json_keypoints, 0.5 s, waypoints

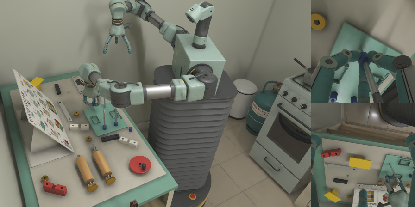R 399 -300 1099, 0 0 -100, 0 100 0, 142, tips 0 -82 147, 71 41 147, -71 41 147. L 541 -51 894, -4 -17 -98, -16 -97 17, 14, tips 0 16 146, 13 -6 146, -13 -6 146. Base. Camera 480 1108 1847, -19 -75 -63, -98 17 9
{"right": {"points": [399.3, -299.7, 1219.2, 399.0, -380.7, 1099.1, 399.1, -218.6, 1099.2], "thumb": [0.0, -81.8, 146.7], "index": [70.7, 40.8, 146.7], "middle": [-70.7, 40.8, 146.7]}, "left": {"points": [545.5, -30.2, 1011.8, 538.2, -67.1, 896.6, 543.6, -34.2, 890.7], "thumb": [0.0, 16.4, 146.2], "index": [12.8, -6.1, 146.3], "middle": [-12.9, -5.6, 146.2]}, "base": [0.0, 0.0, 0.000]}

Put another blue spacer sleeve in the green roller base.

{"right": {"points": [399.3, -299.1, 1219.3, 399.0, -380.3, 1099.3, 399.1, -218.2, 1099.2]}, "left": {"points": [545.9, -29.1, 1011.5, 538.2, -68.3, 896.7, 544.3, -30.8, 890.0], "thumb": [0.0, 19.6, 146.8], "index": [15.3, -8.1, 146.6], "middle": [-15.3, -6.9, 146.5]}, "base": [0.0, 0.1, 0.000]}
